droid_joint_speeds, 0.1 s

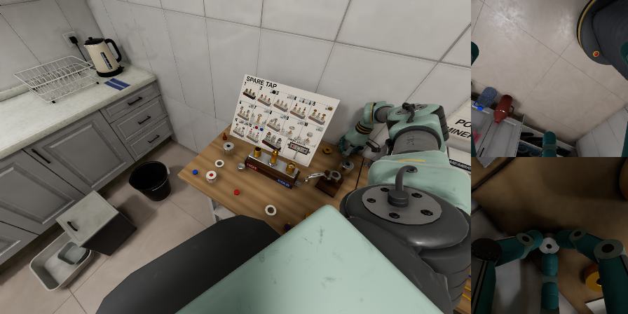R joints 58 76 -104 36 -74 66 61, 287 -784 16, 3 -6 -100, 61 79 -3, 17, tips 0 -16 147, 14 8 147, -15 9 146. L joints 113 77 -90 123 -123 134 -91, 344 384 338, 0 0 -100, 0 -100 0, 142, tips 0 82 147, 71 -41 147, -71 -41 147. Torso joints 401. Base. Head -32 50. Camera 89 -42 651, 54 -34 -77, -53 -85 0

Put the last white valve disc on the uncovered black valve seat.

[0.00, 0.00, 0.00, 0.00, 0.00, 0.00, 0.00, 0.98, 0.000, 0.000, 0.000, 0.011, -0.002, 0.003, 0.000, 0.000, 0.000, 0.00, 0.00, 0.00, 0.00, 0.00, 0.00, 0.00, 0.00, 0.000, 0.000, 0.000, 0.000, 0.000, 0.000, 0.000, 0.000, 0.000, 0.000, 0.000, 0.000, 0.00, 0.00, 0.00]
